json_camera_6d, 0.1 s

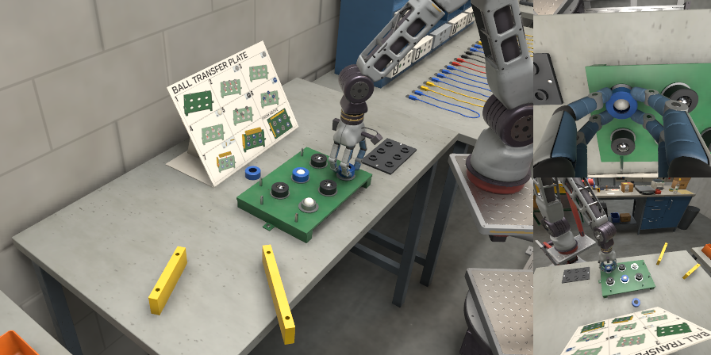R 220 -28 1461, 0 81 58, -63 45 -63, 24, tips 19 -21 145, 18 19 145, -18 19 145, -18 -20 145. Base. Camera 892, 1 -81 -58
{"arm": {"position": [0.220, -0.028, 1.461], "rotation": [0.780, 0.367, -0.507, -0.626, 0.455, -0.633], "gripper": 0.024, "thumb": [0.019, -0.021, 0.145], "index": [0.018, 0.019, 0.145], "middle": [-0.018, 0.019, 0.145], "ring": [-0.018, -0.020, 0.145]}, "base": [0.000, 0.000, 0.000]}

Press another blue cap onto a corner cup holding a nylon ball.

{"arm": {"position": [0.219, -0.025, 1.464], "rotation": [0.780, 0.368, -0.507, -0.626, 0.454, -0.634], "gripper": 0.009, "thumb": [0.018, 0.000, 0.137], "index": [0.020, -0.012, 0.130], "middle": [-0.016, -0.010, 0.131], "ring": [-0.016, 0.012, 0.130]}, "base": [0.000, 0.000, 0.000]}
